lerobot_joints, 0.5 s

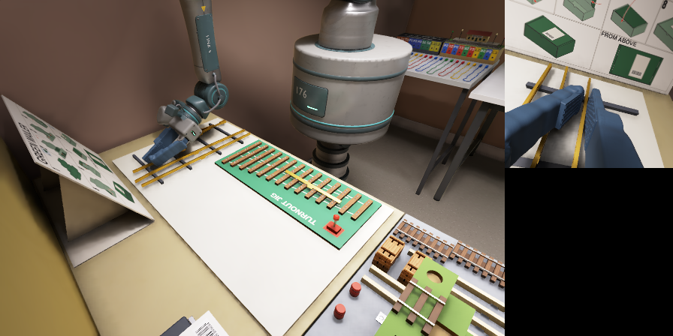R joints 15 68 114 157 63 -1, 647 -77 712, 86 13 -49, 15 -99 0, 9. Torso joints 172. Base. Camera 744 575 1126, -43 -67 -60, -83 56 -2
{"j1.pos": 15.2, "j2.pos": 68.4, "j3.pos": 114.1, "j4.pos": 156.9, "j5.pos": 63.3, "j6.pos": -1.1, "grip.pos": 10, "t1.pos": 171.8, "forward.pos": 0.0, "left.pos": 0.0, "turn_left.pos": 0.0}

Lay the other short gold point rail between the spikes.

{"j1.pos": 15.1, "j2.pos": 69.3, "j3.pos": 113.6, "j4.pos": 157.1, "j5.pos": 63.8, "j6.pos": -1.3, "grip.pos": 0, "t1.pos": 171.8, "forward.pos": 0.2, "left.pos": -0.1, "turn_left.pos": 0.0}
